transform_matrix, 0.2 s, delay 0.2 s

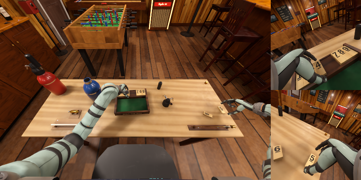R 393 -589 44, 0 41 -91, 100 1 0, 41, tips 13 3 105, 13 77 106, 5 37 62. L 516 55 45, 3 -42 -91, -100 -7 0, 38, tips 13 -4 104, 13 -74 105, 5 -37 61. Base. Head 0 46. Camera 136 -2 581, 60 0 -80, 0 -100 0
right matrix: -0.012 1.000 -0.004 0.393 0.910 0.012 0.414 -0.589 0.414 0.001 -0.910 0.044; gripper: 0.041; thumb: 0.013 0.003 0.105; index: 0.013 0.077 0.106; middle: 0.005 0.037 0.062
left matrix: 0.063 -0.998 0.027 0.516 -0.907 -0.068 -0.416 0.055 0.417 0.002 -0.909 0.045; gripper: 0.038; thumb: 0.013 -0.004 0.104; index: 0.013 -0.074 0.105; middle: 0.005 -0.037 0.061
base: 0.000 0.000 0.000
head: -0.001 0.800

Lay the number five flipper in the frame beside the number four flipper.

right matrix: -0.003 1.000 -0.002 0.393 0.910 0.004 0.415 -0.589 0.415 0.000 -0.910 0.044; gripper: 0.042; thumb: 0.013 0.002 0.105
left matrix: 0.060 -0.998 0.034 0.516 -0.907 -0.068 -0.416 0.056 0.417 -0.006 -0.909 0.068; gripper: 0.037; thumb: 0.013 -0.005 0.104; index: 0.013 -0.073 0.105; middle: 0.006 -0.037 0.061
head: -0.003 0.802
